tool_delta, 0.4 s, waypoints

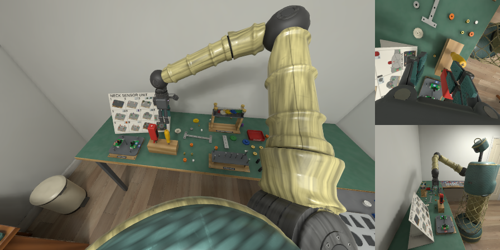R -132 486 570, 0 100 -2, -5 -2 -100, 57. Base. Head -24 44. Camera 724, 0 69 72, 100 0 0

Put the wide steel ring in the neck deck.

R590418578501500488500 B500500500
